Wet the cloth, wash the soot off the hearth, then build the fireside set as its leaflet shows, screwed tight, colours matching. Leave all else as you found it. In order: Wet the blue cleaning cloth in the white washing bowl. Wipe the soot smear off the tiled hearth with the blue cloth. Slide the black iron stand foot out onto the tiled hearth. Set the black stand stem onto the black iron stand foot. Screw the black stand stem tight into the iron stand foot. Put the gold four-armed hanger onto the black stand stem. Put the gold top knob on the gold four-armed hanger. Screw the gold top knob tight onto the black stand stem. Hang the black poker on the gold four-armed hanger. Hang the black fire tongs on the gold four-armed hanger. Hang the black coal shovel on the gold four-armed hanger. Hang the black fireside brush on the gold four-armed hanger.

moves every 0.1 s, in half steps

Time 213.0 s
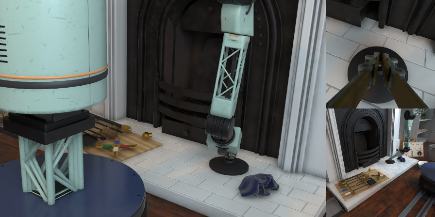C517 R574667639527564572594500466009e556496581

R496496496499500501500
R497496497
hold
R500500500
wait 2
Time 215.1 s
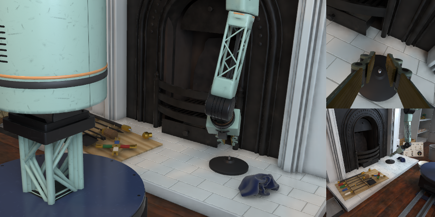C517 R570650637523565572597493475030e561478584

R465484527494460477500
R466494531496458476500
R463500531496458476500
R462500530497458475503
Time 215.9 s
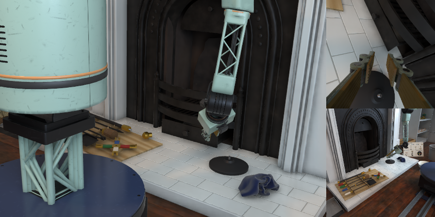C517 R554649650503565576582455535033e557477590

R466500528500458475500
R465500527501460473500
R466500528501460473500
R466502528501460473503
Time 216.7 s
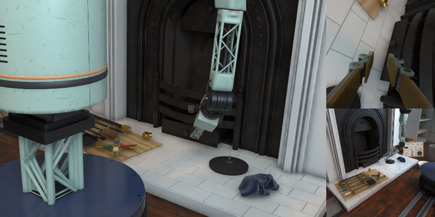C517 R539650662484565574524429567036e551477597

R467500527506460472500
R467500527507460473500
R467502527507462473500
R469502525507462473503
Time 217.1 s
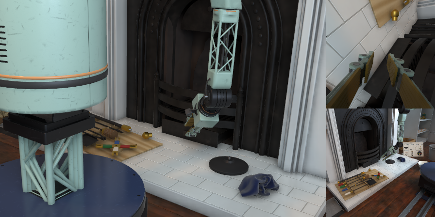C517 R532651668476565572488425565036e547477602

R466500525507460473500
R467500527509460475500
R469502525510462473500
R467502524510462473500
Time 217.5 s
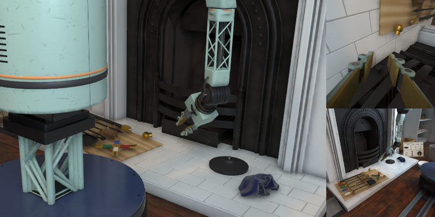C517 R524651674469566568454427551039e542477606

R467500527510462473500
R469500525510462473500
R467502524511462475500
R469502525511462475500
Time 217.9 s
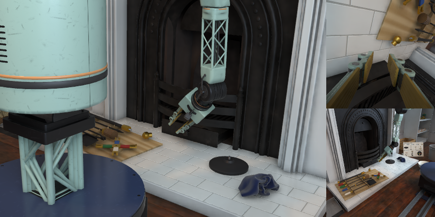C517 R517651679463568564429436527039e537477611

R469502525513460473500
R469500525513460473500
R469502525513462476500
R470500524513462476503
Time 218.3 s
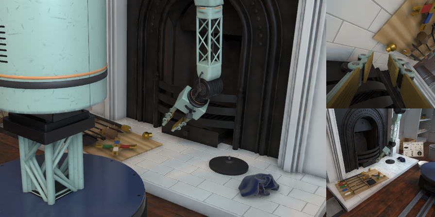C517 R511652685458569558413450497039e531477616

R467500524514462475500
R469500525514462475500
R470502524513460476500
R470502524514460477500
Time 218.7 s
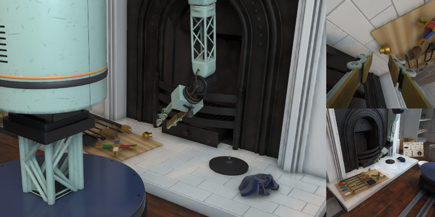C517 R504652690454572553411469465042e525477621

R470502524516462476500
R469502525516462476500
R469500525516462476500
R472502523514462477503
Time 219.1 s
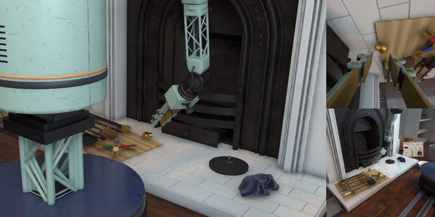C517 R497652696452574547423490438042e519477625

R474500520513468482500
R482500516510476487500
R490500507506488494500
hold
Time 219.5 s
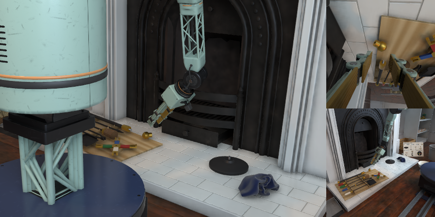C517 R494652698451575544433500426045e515477628

R500500500
hold
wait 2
B500503500
B500513500
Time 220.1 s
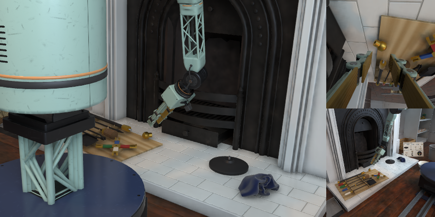C517 R493652699451575545432500426045e514477628

B500527500
B500540500
R500500500500500497500 B501550500
B501555500
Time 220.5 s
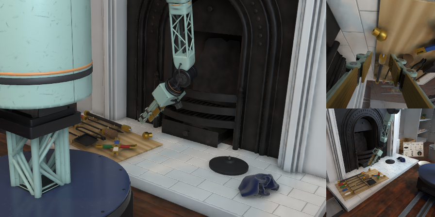C517 R481652708452575545432500426045e502477637

B500556500
B500553499
B501547499
B501536500
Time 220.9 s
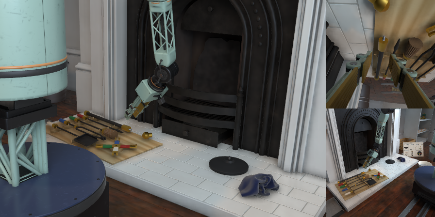C517 R462652721452576545432501427045e483477651

B500523500
hold
R500500500
hold
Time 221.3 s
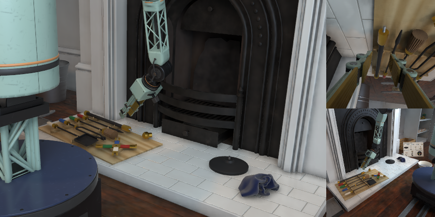C517 R457652724452576545432501427045e478476654

hold
hold
hold
R487508513
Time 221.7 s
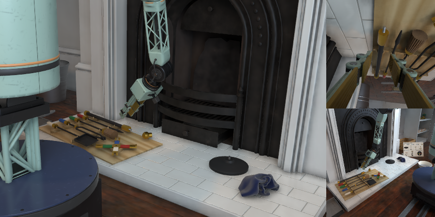C517 R457652725452575545432501427045e478477654

R470518527
R453530541
R445534552500500500500
R439538555
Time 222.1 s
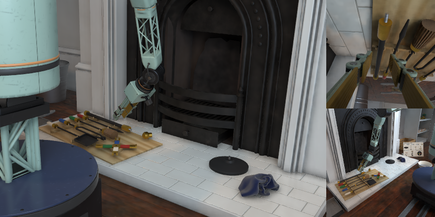C517 R447659734451575543433499426045e469485656

R440536556501502499497
R446540548
R455542539
R472542528
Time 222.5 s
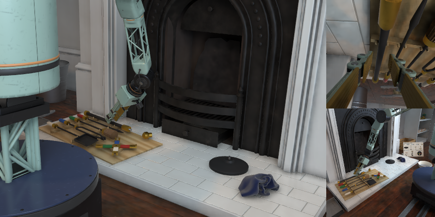C517 R436668744451576543433499426042e457497657

R483540517
R490534510
R493524507
R497514503
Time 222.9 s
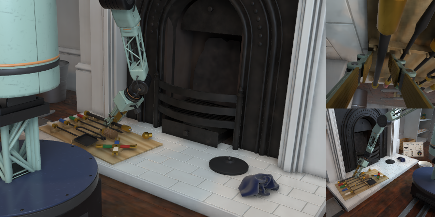C517 R434674746451576544433499426042e453507654

hold
hold
R500502500500500500460
R500502500500498500460
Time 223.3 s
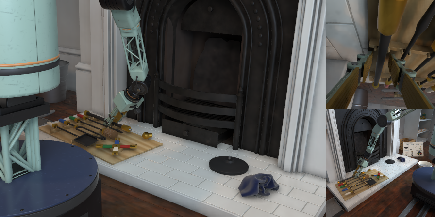C517 R434674746452575544433500426042e453508654

R500502500500500500490
R499502499500500500460
R499502499500500500468
hold
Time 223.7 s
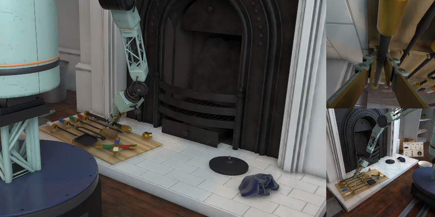C517 R434674746452575544432500426017e453508654

hold
hold
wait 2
R499488499
R499474499
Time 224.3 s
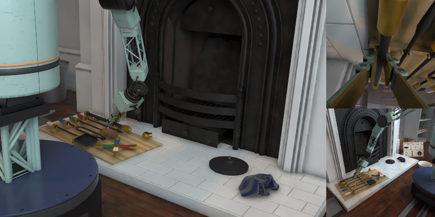C517 R434674746452576544432500426017e453507654

R499456501
R500444503
R501434501
R501434501
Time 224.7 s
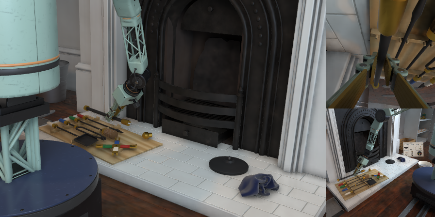C517 R434664745453576545432501427017e454493660

R501436501
R500440503
R501448504
R503460503
